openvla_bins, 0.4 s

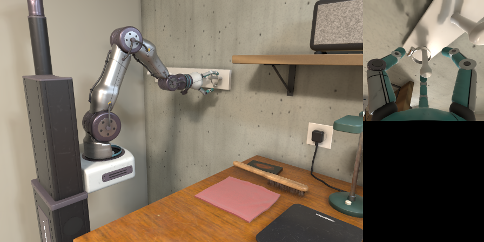R 129 -183 1150, 79 -14 60, -10 -99 -10, 73, tips 0 -43 123, 37 22 123, -37 22 123. Camera 410, 0 -97 -24

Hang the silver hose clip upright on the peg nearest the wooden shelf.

92 131 94 128 130 128 157 128 128 128 128 128 128 128 128 128
